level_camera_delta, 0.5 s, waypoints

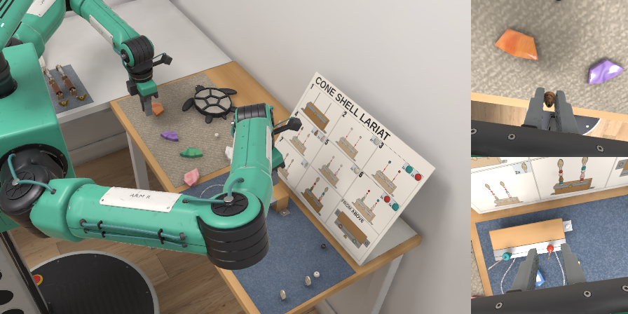R 93 903 858, 23 97 12, 51 -1 -86, 32. L -264 962 1190, 1 100 0, 50 0 -86, 15. Base. Camera 1025, 1 70 72, 100 -1 0

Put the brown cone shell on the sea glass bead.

R502479411494504511500 L584445428500500500485 B500500500
